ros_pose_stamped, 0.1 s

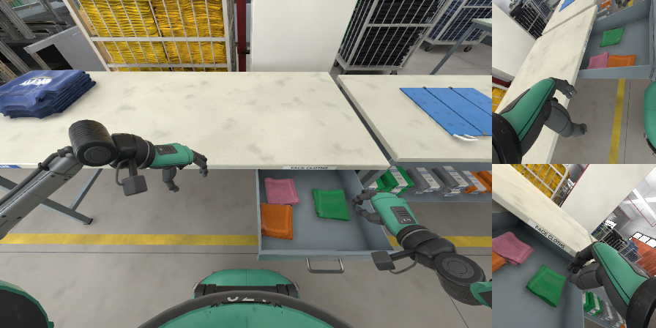R 333 -326 833, 44 0 -90, 90 2 44, 3, tips 15 38 125, 24 56 126, 6 56 125, -9 40 66, -21 39 60. L 379 156 900, -1 0 -100, -65 76 1, 67, tips 15 -6 124, 24 -88 125, 6 -88 125, -10 -40 66, -21 -39 60. Base. Head 0 45. Camera 137 0 1282, 61 0 -79, 0 -100 0
right_pose: {position: {x: 0.3327, y: -0.3260, z: 0.8325}, orientation: {x: 0.683, y: 0.695, z: 0.159, w: 0.160}}
right_gripper: {position: 0.0029}
right_thumb: {thumb_x: 0.0148, thumb_y: 0.0379, thumb_z: 0.1246}
right_index: {index_x: 0.0236, index_y: 0.0556, index_z: 0.1258}
right_middle: {middle_x: 0.0059, middle_y: 0.0560, middle_z: 0.1253}
right_ring: {ring_x: -0.0095, ring_y: 0.0404, ring_z: 0.0660}
right_little: {little_x: -0.0212, little_y: 0.0390, little_z: 0.0596}
left_pose: {position: {x: 0.3795, y: 0.1561, z: 0.9003}, orientation: {x: 0.348, y: -0.938, z: -0.001, w: 0.006}}
left_gripper: {position: 0.0667}
left_thumb: {thumb_x: 0.0150, thumb_y: -0.0061, thumb_z: 0.1242}
left_index: {index_x: 0.0240, index_y: -0.0878, index_z: 0.1251}
left_middle: {middle_x: 0.0064, middle_y: -0.0877, middle_z: 0.1251}
left_ring: {ring_x: -0.0099, ring_y: -0.0400, ring_z: 0.0661}
left_little: {little_x: -0.0214, little_y: -0.0392, little_z: 0.0598}
base: {forward: 0.0000, left: 0.0000, turn_left: 0.000}
head: {pan: 0.001, tilt: 0.779}

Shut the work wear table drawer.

right_pose: {position: {x: 0.3069, y: -0.3291, z: 0.8305}, orientation: {x: 0.672, y: 0.679, z: 0.208, w: 0.211}}
right_gripper: {position: 0.0030}
right_thumb: {thumb_x: 0.0149, thumb_y: 0.0379, thumb_z: 0.1247}
right_index: {index_x: 0.0236, index_y: 0.0555, index_z: 0.1258}
right_ring: {ring_x: -0.0095, ring_y: 0.0404, ring_z: 0.0661}
right_little: {little_x: -0.0210, little_y: 0.0391, little_z: 0.0600}
left_pose: {position: {x: 0.3796, y: 0.1560, z: 0.9002}, orientation: {x: 0.348, y: -0.938, z: -0.001, w: 0.006}}
left_gripper: {position: 0.0670}
left_thumb: {thumb_x: 0.0144, thumb_y: -0.0057, thumb_z: 0.1247}
left_middle: {middle_x: 0.0065, middle_y: -0.0879, middle_z: 0.1251}
left_ring: {ring_x: -0.0100, ring_y: -0.0399, ring_z: 0.0660}
left_little: {little_x: -0.0212, little_y: -0.0392, little_z: 0.0599}
base: {forward: 0.0001, left: 0.0001, turn_left: 0.000}
